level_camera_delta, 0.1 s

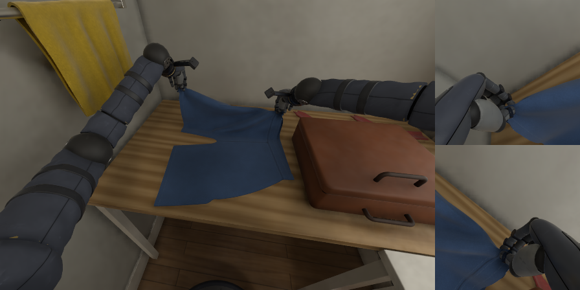R 256 364 593, 3 96 27, 7 -27 96, 0, tips 18 48 121, 21 61 127, 4 53 124, -12 50 122, -28 52 109. L -148 296 665, 2 96 26, -8 27 -96, 0, tips 18 -47 121, 21 -60 127, 5 -53 124, -12 -50 122, -27 -52 109. Base. Head 6 43. Camera 1297, 0 68 73, 100 0 0

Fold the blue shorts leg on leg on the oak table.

R500496492503501500500t503532479i498471487m500493496r500500500l500500500 L500487484503500500500t503469480i498528487m500509496r500500500l500500500 B500500500
